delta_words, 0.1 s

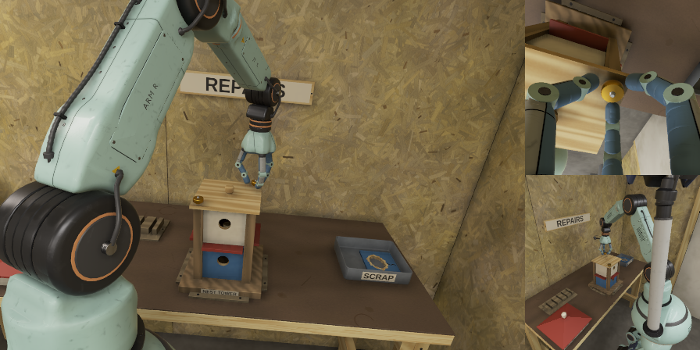R 10 343 809, 0 100 0, 97 0 -24, 33, tips 0 -25 147, 21 12 147, -21 12 146. Base. Camera 610, 3 37 93, 100 -9 0

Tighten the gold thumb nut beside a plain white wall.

R right 0 ccw 26 open 1t500499500i500500500m500500500 B500500500
